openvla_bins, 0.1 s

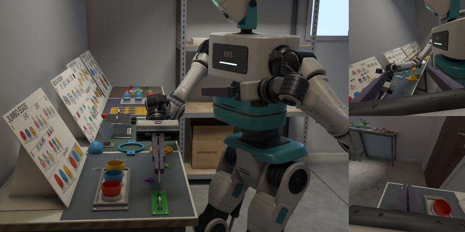R -43 146 1151, 6 72 -69, -100 1 -7, 3. L 146 -78 1200, -54 -6 84, 84 -12 53, 128. Base. Camera 1325, 1 -97 -24

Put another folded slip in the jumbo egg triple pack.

123 127 130 129 130 126 0 128 128 128 128 128 128 255 128 128 128
